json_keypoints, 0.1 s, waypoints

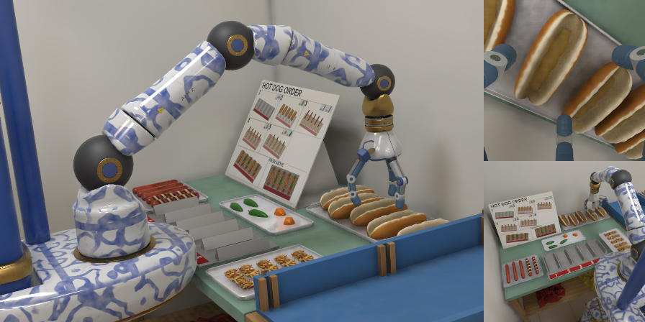R 637 -75 88, -1 -2 -100, -6 100 -2, 94, tips 0 -56 147, 47 28 147, -47 28 147. Base. Camera -298 -1445 609, 40 89 -24, 90 -43 -9
{"arm": {"points": [638.4, -73.1, 207.8, 640.8, -132.0, 88.7, 633.9, -17.9, 87.0], "thumb": [0.0, -55.6, 147.1], "index": [47.5, 27.7, 146.9], "middle": [-47.5, 27.6, 146.9]}, "base": [0.0, 0.0, 0.000]}

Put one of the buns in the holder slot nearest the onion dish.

{"arm": {"points": [655.8, -70.5, 167.8, 658.6, -129.4, 48.7, 651.8, -15.3, 47.0], "index": [47.5, 28.0, 146.7], "middle": [-47.5, 28.0, 146.7]}, "base": [0.1, 0.1, 0.000]}
